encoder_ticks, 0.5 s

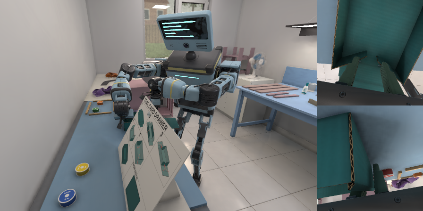R joints 126 19 -125 67 -67 108 2, 505 -268 43, -56 -44 -70, 63 -78 -1, 14. L joints 113 -2 -87 92 83 -94 43, 409 -99 74, 1 -1 -100, -78 -62 0, 44. Torso joints 372. Base. Camera 1154 383 509, -79 -48 -38, -53 85 1
3481,2262,620,2806,1280,3275,2066,14,3330,2024,1062,3099,2989,984,2533,44,372,0,0,2048

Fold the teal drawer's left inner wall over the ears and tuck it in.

3471,2271,618,2808,1281,3266,2082,8,3319,2028,1057,3093,2988,991,2528,44,371,0,0,2048
